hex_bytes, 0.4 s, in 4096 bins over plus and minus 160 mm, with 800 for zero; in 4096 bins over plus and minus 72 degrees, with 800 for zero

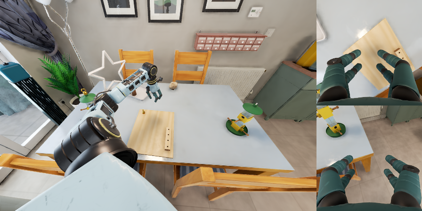R 707 507 68, 28 67 69, 93 0 -37, 71, tips 19 -44 131, 19 44 131, -19 44 131, -19 -44 131. L -25 478 588, 11 99 9, 70 -1 -71, 36, tips 19 26 131, 19 -26 131, -19 -26 131, -19 26 131. Base. Head 49 43. Camera 688, 0 69 73, 100 0 0

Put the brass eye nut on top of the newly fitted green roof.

8008008008008008005CF8008008008008008008008008008008008005C051FAEB80272C7E9AE7800800800800800800800800800800800800800800800800800
